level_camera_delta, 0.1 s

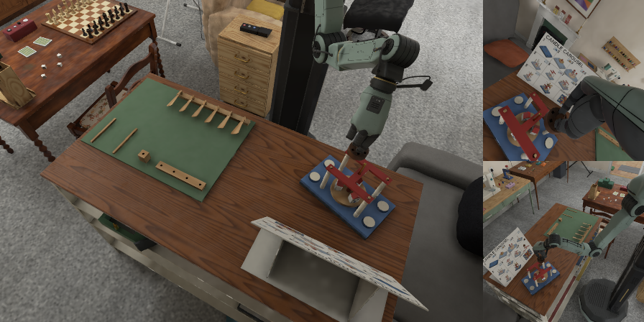R 359 700 545, -1 100 1, -47 1 -88, 3, tips 20 40 148, 21 70 150, 8 54 76, -14 52 68. Base. Camera 1851, 2 82 57, 100 -2 0

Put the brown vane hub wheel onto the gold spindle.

R523505482499500499497t500507498i501492498m500500500r500500500 B500500500
